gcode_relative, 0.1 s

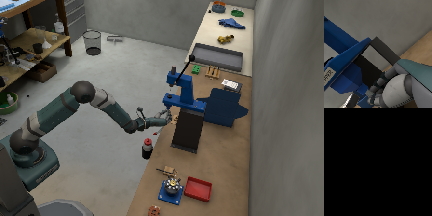R 702 -335 196, 99 12 -2, 11 -99 -10, 5, tips 14 36 125, 22 55 126, 4 58 126. Base. Camera -254 -847 1169, 65 38 -66, 56 -82 9

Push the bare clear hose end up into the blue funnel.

G91 G1 X0.0 Y0.0 Z3.9 A0.8 B0.1 C0.0 S0.0
M100 (thumb) 0.4 1.3 -0.5
M100 (index) -0.6 -1.2 -0.1
